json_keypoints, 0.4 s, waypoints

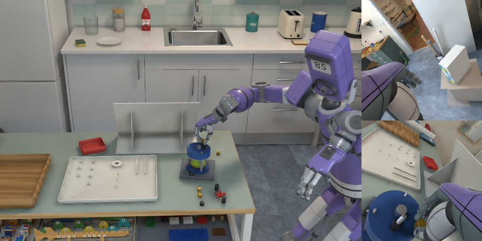R 477 -354 149, 0 0 -100, 85 -52 0, 9, tips 15 36 124, 24 60 125, 5 59 125, -10 42 57. L 362 385 397, 0 0 -100, -94 -34 0, 96, tips 15 12 123, 21 -106 124, 4 -106 125, -13 -107 122. Base. Camera 1018 1305 1169, -22 -86 -47, -97 24 2
{"right": {"points": [477.0, -354.0, 268.6, 464.6, -346.3, 148.6, 489.2, -361.3, 148.6], "thumb": [14.7, 35.6, 123.9], "index": [23.9, 59.5, 125.3], "middle": [5.5, 59.2, 124.8], "ring": [-9.9, 41.7, 56.9]}, "left": {"points": [361.4, 384.9, 516.9, 307.2, 365.1, 396.7, 416.2, 404.9, 397.0], "thumb": [15.0, 12.0, 123.1], "index": [21.1, -105.7, 124.2], "middle": [4.0, -106.2, 125.3], "ring": [-12.6, -106.9, 121.5]}, "base": [0.0, 0.0, 0.000]}

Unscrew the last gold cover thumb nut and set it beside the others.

{"right": {"points": [477.9, -352.9, 291.4, 469.2, -347.5, 171.5, 486.3, -357.9, 171.4], "thumb": [16.3, 47.6, 120.2], "index": [22.0, 52.5, 123.2], "middle": [5.4, 53.4, 122.3], "ring": [-9.9, 42.4, 55.5]}, "left": {"points": [361.2, 385.0, 517.1, 307.0, 365.2, 397.0, 416.0, 404.9, 397.3]}, "base": [-0.1, 0.0, 0.000]}
